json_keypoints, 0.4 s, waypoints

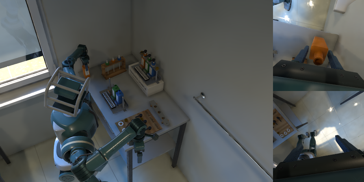R 362 -317 472, 0 0 -100, 0 -100 0, 110. L 82 809 110, 0 0 -100, -33 95 0, 64. Base. Camera 230 -1006 1640, 12 68 -72, 99 -16 1
{"right": {"points": [361.6, -316.6, 592.3, 361.6, -251.6, 472.3, 361.6, -381.6, 472.2]}, "left": {"points": [82.2, 808.6, 229.7, 68.6, 848.6, 109.7, 96.1, 768.9, 109.6]}, "base": [0.0, 0.0, 0.000]}

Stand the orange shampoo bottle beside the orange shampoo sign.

{"right": {"points": [361.6, -316.5, 592.3, 361.7, -251.5, 472.3, 361.7, -381.5, 472.2]}, "left": {"points": [82.4, 808.7, 229.6, 72.1, 839.2, 109.6, 93.1, 778.5, 109.6]}}
